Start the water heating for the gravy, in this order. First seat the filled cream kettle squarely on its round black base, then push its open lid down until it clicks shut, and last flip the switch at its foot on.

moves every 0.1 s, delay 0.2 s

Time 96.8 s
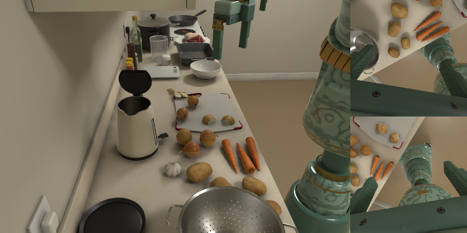C533 R573560518500600500568500573110e640514545 L534565427500600500569500572110e570504364

hold
L499503497500500501500e497506495
L497508494500500502496e493515489
L493517487501500504500e493523482
R501499499 L488527480501499508496e498529476
R501499499 L484538477501499511500
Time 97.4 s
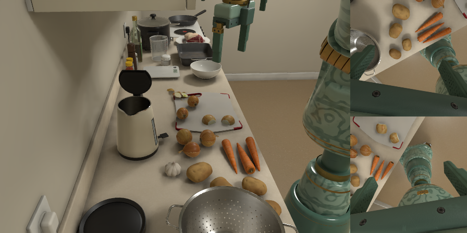C533 R573560518500600500568500573110e639514545 L533568426497600501569501572106e569507362

L480547478501498514494
L475552488501498517500
L472553501502499519495e483531494
L471549516502499519500e468536504
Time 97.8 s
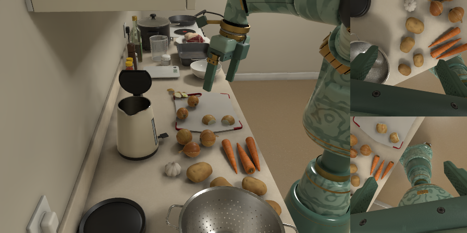C533 R573559517500600500568500573110e640514545 L524590416476597502566514574096e567524350

L472543530502499518496e455547516
L473536541502499517500e450566524
L474530548502499516496
L477524552502498515500
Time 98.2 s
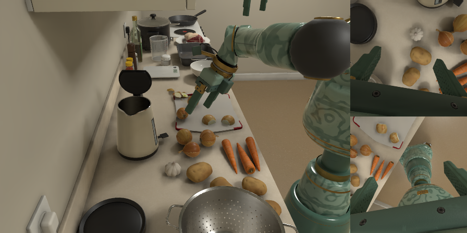C533 R573560518500600500568500573110e640514545 L513608426454589504560527575087e554538353

L479521555502498514497
L480517557502499513500
L481516557502499513497
L481516557501498513500e497544558
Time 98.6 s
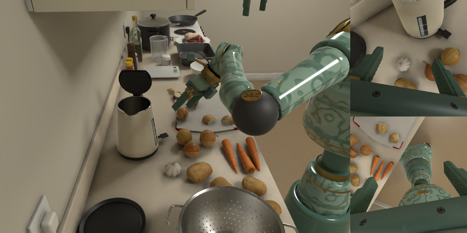C533 R573560517500600500568500573110e640514545 L502620452435576505551538577080e538584377

L481517557501499512496e499532557
L480517556502499512500e501523554
L478519554502499511497e502515552
L475519546501500511500e502507545
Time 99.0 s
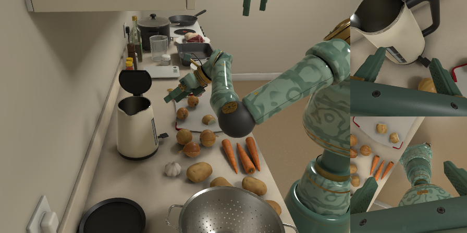C533 R573560518500600500568500573110e640514545 L494626475424565505543544579073e537597397

L473517536501500512500e502502536
L476514521502500510500
L482509508501500506500
L489505501501500504500
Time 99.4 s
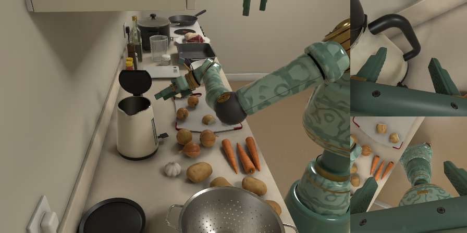C533 R573560518500600500568500573110e640514545 L482635494413549505533550580070e538601419

hold
L499501499500500500500
hold
hold
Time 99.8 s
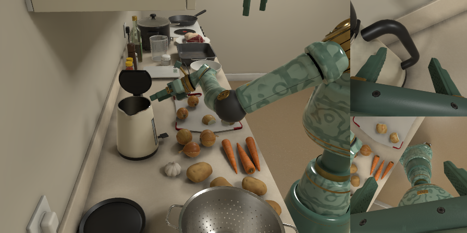C533 R573560518500600500568500573110e640514545 L479636495412546505531551580070e539601420

L497501500
L492503500
L486507501
L478511502
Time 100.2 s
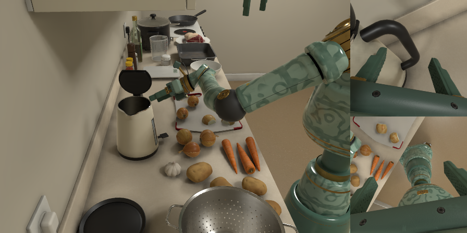C533 R573560518500600500568500573110e640514545 L478637495412547505531551580070e539601421

L474512502
L475513502
L475513502
L476513501
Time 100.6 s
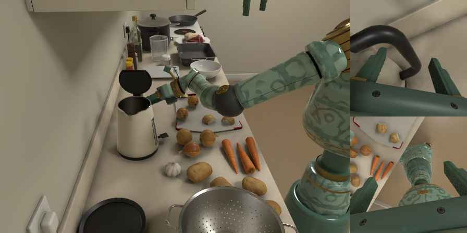C533 R573560518500600500568500573110e640514545 L467642496412547505531551580070e538599426

L480510501501500500500
L485508501
L491504501
hold
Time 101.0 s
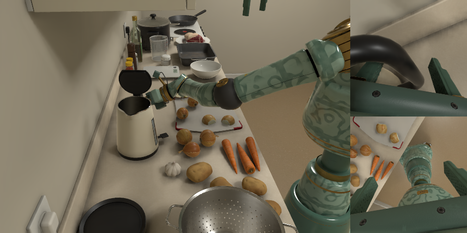C533 R573560518500600500568500573110e640514545 L457647496412546505531551580070e539597433

hold
L501499499500500500470
hold
hold
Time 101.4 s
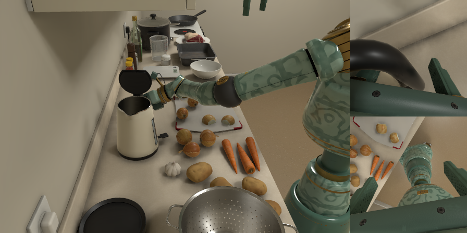C533 R573560518500600500568500573110e640514545 L457648496412546505531551580070e539597434

hold
hold
hold
L501496501
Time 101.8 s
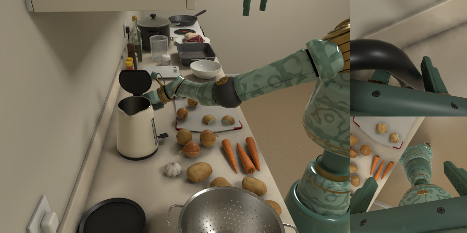C533 R573560517500600500568500573110e640514545 L457648496412546506531550581043e539597434

L501490500
L500478498e492491493
L500468494497499500500
L499463484496497500500
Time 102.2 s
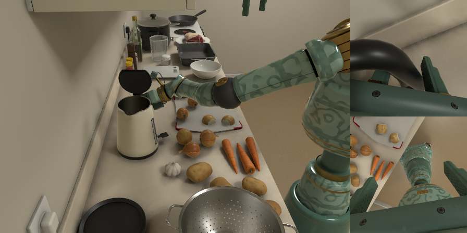C533 R572560518500600500568500573110e640514545 L456645496412547507531547582045e537596431

L497464473495496501500
L496471461495496501500
L494482451495496501493
L492490446495496501500
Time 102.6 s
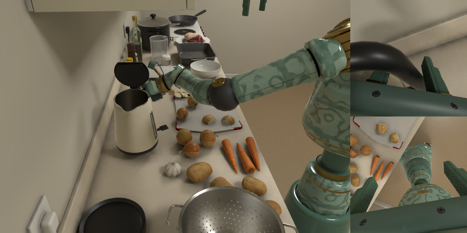C533 R573560518500600500568500573110e640514545 L455633486412547503528546584046e534593419

L492493446495496501500e496490463
L493493446494496500500e498488464
L494494447494496500500e500488466
L494494448495496500500e502487467
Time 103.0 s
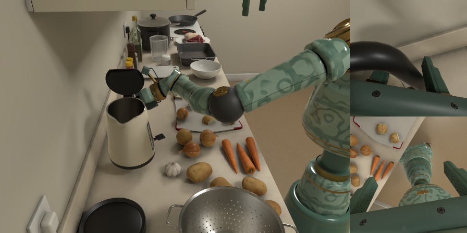C533 R572560518500600500568500573110e640514545 L451632462412547498523546586046e533590400

L494495447495496500504e503487469
L494495447494496499500e504486471
L494495448494496499500e504485474
L494495448493496499500e505484476
